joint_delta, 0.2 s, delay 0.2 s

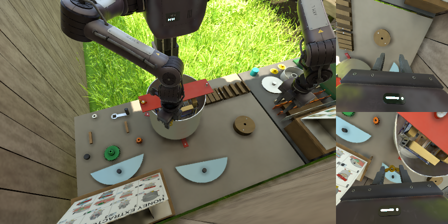R joints 110 32 -123 95 -66 14 -65, 511 -171 302, 0 0 -100, -60 80 0, 39. L joints 108 33 -129 65 -70 26 41, 603 315 324, -1 0 -100, 99 16 0, 39. Torso joints 812. Base. Camera 841 -281 945, -50 15 -85, 31 95 -1

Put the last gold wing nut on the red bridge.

R561430542571482548331463 B500500500
